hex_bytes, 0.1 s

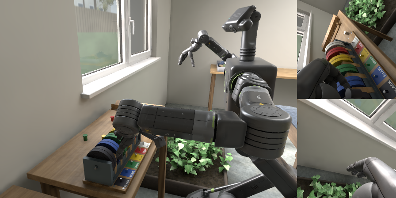R 279 229 1436, 0 100 0, -75 0 66, 96, tips 15 -12 123, 21 106 124, 4 106 125, -13 107 122, -28 104 102. L -88 384 574, -44 89 13, -28 1 -96, 10, tips 15 -29 124, 16 -62 125, 7 -45 63, -10 -43 56, -22 -41 51. Base. Camera 534, 0 33 94, 100 -1 0

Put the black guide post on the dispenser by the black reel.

80080080080080080000080080080080080080080080080080080080080080080086E7FF8D4800800800FFF800800800800800800800800800800800800800800800800800800
